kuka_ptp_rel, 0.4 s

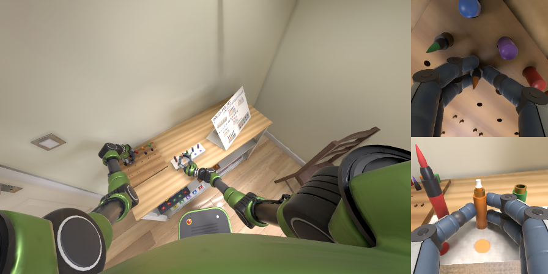R joints -28 2 53 120 -48 -40, 521 90 66, 88 46 -11, 46 -89 0, 8, tips 0 -11 144, 12 14 146, -12 13 146. L joints 29 21 59 31 -61 117, 570 446 31, -7 3 -100, 92 -38 -8, 4, tips 0 11 145, 12 -10 146, -12 -10 147. Torso joints 747. Base. Camera 102 -9 939, 54 -8 -84, -15 -99 0

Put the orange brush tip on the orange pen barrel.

R: GRIP(0.0)
L: PTP_REL {A1 -0.08, A2 -1.33, A3 6.44, A4 -1.36, A5 -4.34, A6 2.99}
L: GRIP(0.0)
